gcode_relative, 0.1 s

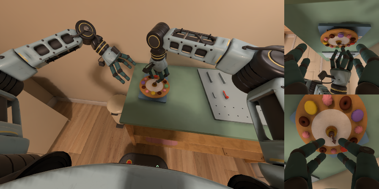R 532 -36 94, 14 -12 -98, 66 76 0, 26, tips 18 -21 131, 19 21 131, -19 21 131, -19 -21 131. L 497 117 145, -7 -69 -72, 100 -10 -1, 101, tips 18 59 131, 19 -59 131, -19 -58 131, -19 58 131. Base. Camera 128 9 455, 60 6 -80, 11 -99 0

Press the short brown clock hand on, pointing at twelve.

T1 G91 G1 X0.0 Y0.0 Z0.0 A0.0 B0.0 C0.0 S26.2
T2 G91 G1 X9.9 Y-12.2 Z-0.1 A-2.4 B0.2 C0.3 S100.6
